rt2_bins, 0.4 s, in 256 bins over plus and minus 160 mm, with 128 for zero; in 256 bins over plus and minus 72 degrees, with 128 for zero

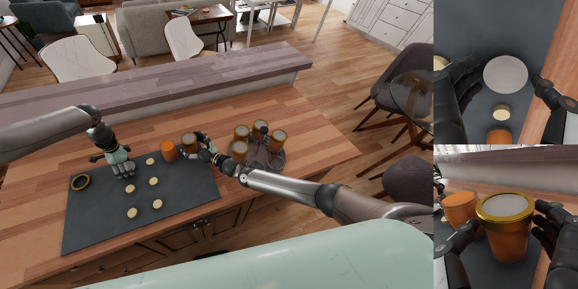R 637 10 78, 76 64 -13, 65 -76 0, 78, tips 0 -49 145, 23 47 146, 0 47 146, -23 47 147. L 596 302 34, 0 0 -100, 99 17 0, 72, tips 0 46 145, 23 -44 147, 0 -44 147, -23 -43 146. Base. Camera 128 -13 739, 58 -12 -80, -19 -98 0

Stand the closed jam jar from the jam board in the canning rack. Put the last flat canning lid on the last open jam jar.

0 128 128 128 128 128 128 153 128 139 128 128 117 128 128 117 128 128 118 128 128 128 128 128 128 128 133 128 123 128 128 133 128 128 133 128 128 133 128 128 128 128
